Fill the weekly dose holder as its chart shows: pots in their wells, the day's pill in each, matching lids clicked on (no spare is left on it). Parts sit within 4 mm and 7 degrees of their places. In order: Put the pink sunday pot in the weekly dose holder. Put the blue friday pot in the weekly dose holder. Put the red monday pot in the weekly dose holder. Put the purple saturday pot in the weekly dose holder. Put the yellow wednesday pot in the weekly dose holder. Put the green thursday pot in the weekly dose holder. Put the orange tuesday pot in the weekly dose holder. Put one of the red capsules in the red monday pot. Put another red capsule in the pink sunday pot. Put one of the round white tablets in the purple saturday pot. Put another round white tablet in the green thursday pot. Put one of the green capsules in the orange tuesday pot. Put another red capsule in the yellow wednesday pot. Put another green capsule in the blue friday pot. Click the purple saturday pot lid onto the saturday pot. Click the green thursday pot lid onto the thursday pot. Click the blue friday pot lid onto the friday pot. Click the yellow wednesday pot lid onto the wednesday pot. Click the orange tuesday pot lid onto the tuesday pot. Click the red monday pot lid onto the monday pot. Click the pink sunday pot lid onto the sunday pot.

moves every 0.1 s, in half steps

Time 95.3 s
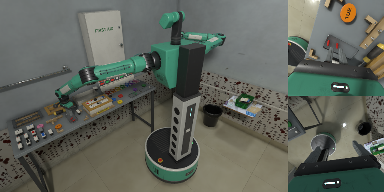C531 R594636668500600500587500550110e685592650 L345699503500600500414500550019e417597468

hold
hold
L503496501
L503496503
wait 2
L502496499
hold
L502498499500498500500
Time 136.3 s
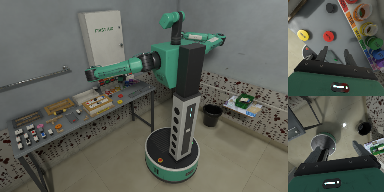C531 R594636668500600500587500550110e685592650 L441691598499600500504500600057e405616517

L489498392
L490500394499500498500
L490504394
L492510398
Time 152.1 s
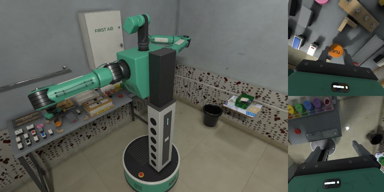C531 R507636641500600500573500568110e600592644 L327703482500600500542500591047e373603415

L526416539
L539432560500498500500
L549456575
L554478586500498500500
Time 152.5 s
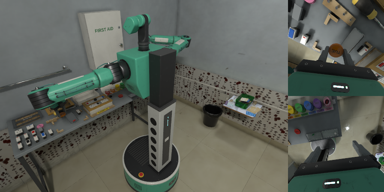C531 R507636641500600500573500568110e600592644 L336690496500600500541500591047e373602416

L555492590500496500500e466520550
L557498589
L557496589502496499500
L559498589
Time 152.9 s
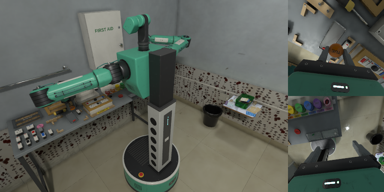C531 R507636641500600500573500568110e600592644 L347690516500600500538500592047e366607427

L557498589500498500500
L557500589500496500500
L556498587
L556498587502498499500
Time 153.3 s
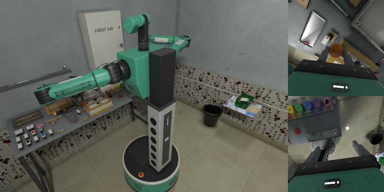C531 R507636641500600500573500568110e600592644 L359690536500600500536500593047e360613443

L556498587500498500500e478522591
L555498590500496500500
L555498590
L557500589502496499500
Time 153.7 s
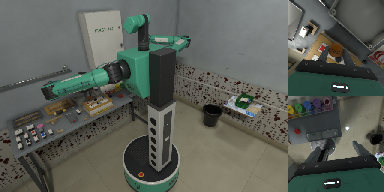C531 R507636641500600500573500568110e600592644 L371690556500600500534500594047e356619463

L556498587
L556498587500498500500
L554498588500496500500
L554498588
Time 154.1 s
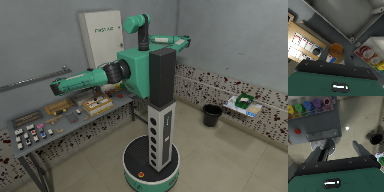C531 R507636641500600500573500568110e600592644 L383690575500600500531500595047e356624484

L554496588
L554496588501496502500
L554498588
L556498587502496499500
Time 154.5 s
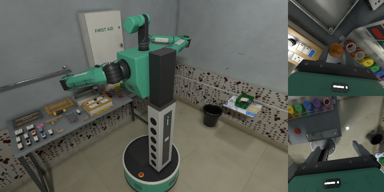C531 R508636641500600500573500568110e600592644 L395690595500600500529500596047e361627506

L556498587
L554500588502498499500
L553504584
L543510569503498501500
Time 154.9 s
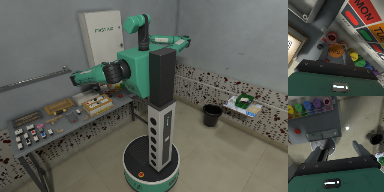C531 R508636642500600500573500568110e600592644 L406690614500600500528500596047e371628526

L531514550501496502500
L516510524
L506504504
hold
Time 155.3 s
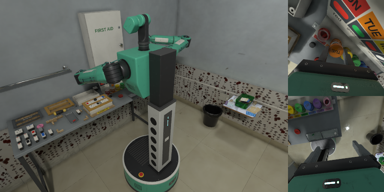C531 R508636641500600500573500568110e600592644 L409693619499600500526500597047e376629533

L499498496
hold
hold
L499498496
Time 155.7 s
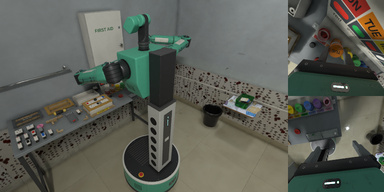C531 R508636641500600500573500568110e600592644 L409693619499600500526500597047e376629533

hold
hold
hold
L502512495
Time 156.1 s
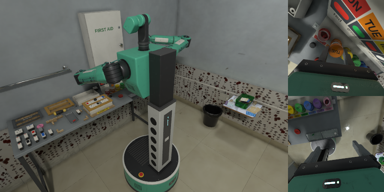C531 R508636641500600500573500568110e600592644 L409693619499600500526500597047e376629532

L504524494
L505520496
L501508497
hold
